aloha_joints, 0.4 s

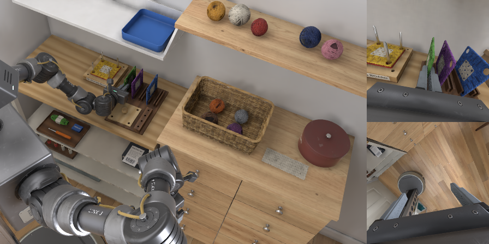R joints -13 127 16 140 -61 22 156, 327 -413 338, 0 0 -100, 0 -100 0, 110. L joints 60 24 -115 76 43 -76 -96, 694 260 77, 87 38 -30, 40 -92 0, 5. Torso joints 854. Base. Camera -32 -734 1415, 47 39 -79, 72 -68 9
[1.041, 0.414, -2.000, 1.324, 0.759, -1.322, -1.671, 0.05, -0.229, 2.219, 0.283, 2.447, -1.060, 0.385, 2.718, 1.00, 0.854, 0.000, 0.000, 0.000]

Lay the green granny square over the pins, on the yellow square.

[1.141, 0.433, -2.101, 1.473, 0.833, -1.447, -1.713, 0.00, -0.228, 2.218, 0.282, 2.447, -1.060, 0.385, 2.718, 1.00, 0.854, 0.000, 0.000, 0.000]
